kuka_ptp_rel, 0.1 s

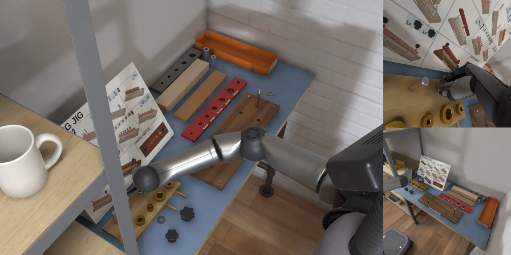R joints 81 26 80 66 50 78 -81, 636 -160 42, 0 0 -100, 65 -76 0, 6, tips 13 28 104, 20 46 105, 6 47 105, -8 34 54. Torso joints 811. Base. Camera 207 437 1113, 27 -62 -74, -92 -40 0

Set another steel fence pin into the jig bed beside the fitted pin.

PTP_REL {A1 1.57, A2 2.40, A3 0.14, A4 3.64, A5 0.60, A6 1.56, A7 0.10}
GRIP(0.0)
SET_index({index_x 0.5, index_y -1.2, index_z 0.2})
